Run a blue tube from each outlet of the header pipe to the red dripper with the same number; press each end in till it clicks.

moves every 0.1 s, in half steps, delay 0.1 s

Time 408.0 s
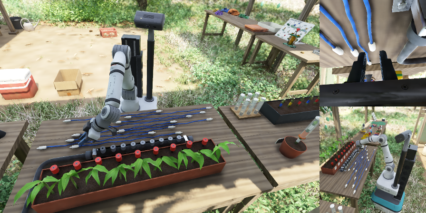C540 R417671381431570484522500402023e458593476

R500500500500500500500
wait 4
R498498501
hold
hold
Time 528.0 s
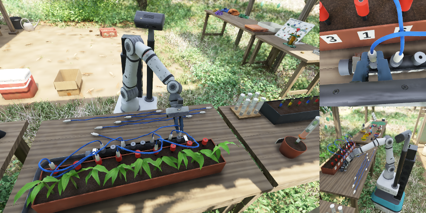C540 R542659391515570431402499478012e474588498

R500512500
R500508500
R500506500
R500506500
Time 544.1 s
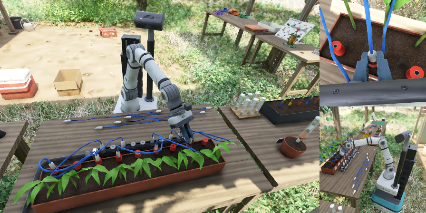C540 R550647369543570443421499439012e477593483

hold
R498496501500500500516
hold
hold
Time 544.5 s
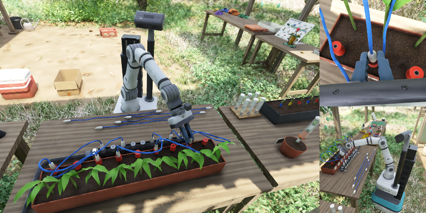C540 R549646369544570443421499439024e477593483

R500500500
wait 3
R496494506
R490484514501500502500
R483472528501498504500
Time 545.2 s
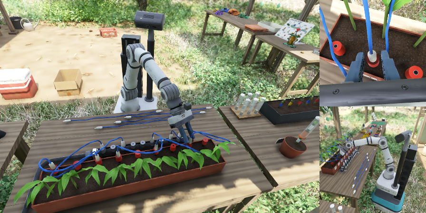C540 R549645370543570443421499439028e476592484

R478464538503496508500
R472456551506492515500
R469450560508488523500
R465450566510486526500
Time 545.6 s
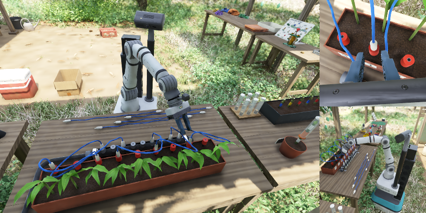C540 R544637379540575447424495435028e472589492

R461458568511484530500
R452474560512482532500
R442490551512482532500
R429510543512484532500
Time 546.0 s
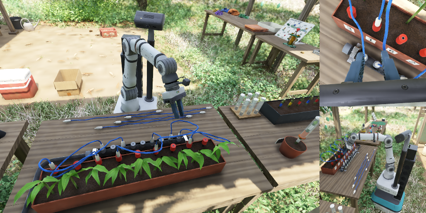C540 R534629393528586458436484425028e469588498

R420522538512482532500
R414532532512482532500
R411534531512482532500
R411534531512484532500
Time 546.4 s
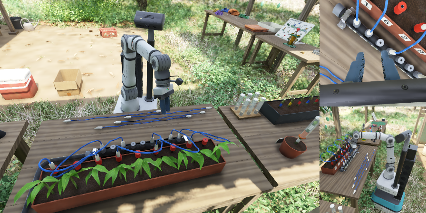C540 R517634401512594468451478416028e465586503

R411532531512484532500
R413532530512482532500
R410532529510482533495
R411532524510484533500
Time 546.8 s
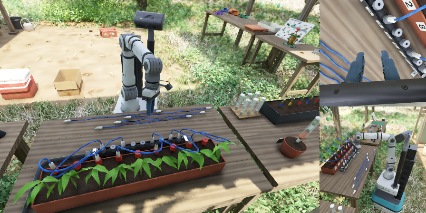C540 R500640407496597476466476409028e463586506

R410530523512484534500
R411532518512482534500
R409532512512482532500
R408530511512484532500
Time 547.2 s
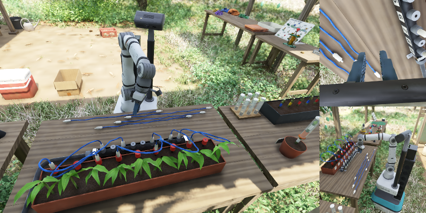C540 R480647412475595482484477404023e460586510

R409530508510484533500
R409530508510482533500
R409530508510482533500
R413532507511484530500
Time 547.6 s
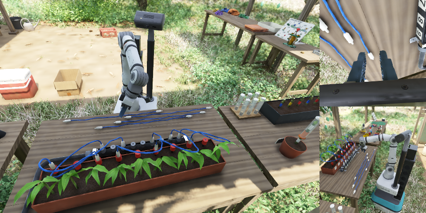C540 R458654414453587485504485401023e459585512

R419534505511484530500
R431540504509484529500
R448544502507486525500
R468546501505490519500
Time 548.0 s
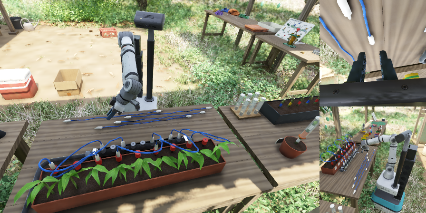C540 R441662416438577484518495402023e459585510

R485544499505492513500
R494534500503494509500
R497524499
R500512500
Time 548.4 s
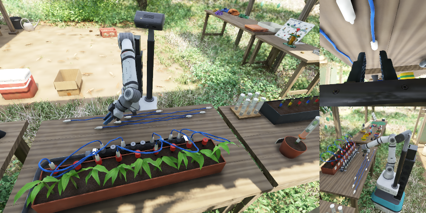C540 R438671416431571483524500403023e460586506

R502502499500500500500
hold
hold
R489504498
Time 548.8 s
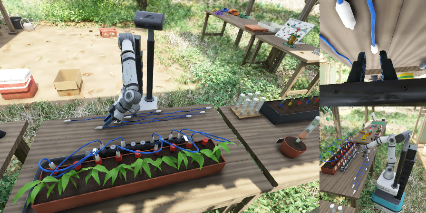C540 R438672416431571483524500403023e460586506

R478512493
R468518488
R465522487
R473522491
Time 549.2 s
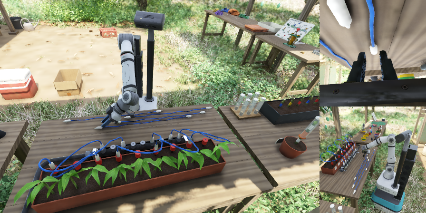C540 R433675414431571483524500403023e460586503

R485520495498500501500
R493516498
R496514500
hold
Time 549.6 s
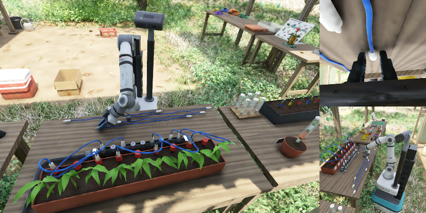C540 R430679413431571483524500403023e460586501

hold
R497504499500500500477
hold
hold
hold
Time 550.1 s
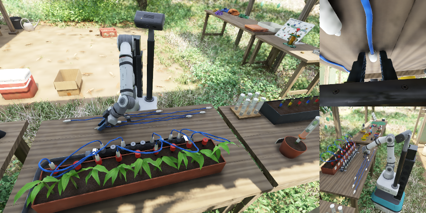C540 R430679413431570483523500403015e460586501

hold
hold
R499504498
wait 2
R499494498
R499482498
